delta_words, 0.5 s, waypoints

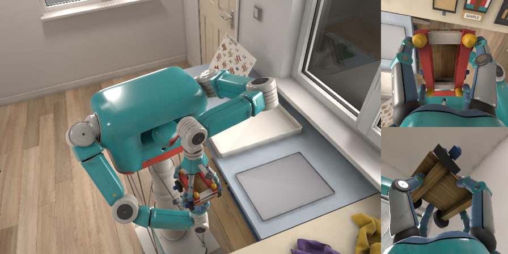R -32 840 591, 0 -100 1, 48 -1 -88, 93, tips 0 -53 123, 39 0 123, 0 53 123, -42 0 124. L -31 790 593, 1 100 -3, -28 -3 -96, 126, tips 0 73 123, 72 0 123, 0 -73 123, -72 0 123. Base. Camera 1203, -4 68 73, 100 6 0

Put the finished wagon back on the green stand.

R away 1 tipaway 0 close 15t500541489i449500466m511444480r543500482 L down 1 away 1 tipaway 0 close 26t500488501i481500502m500518502r519500502 B500500500
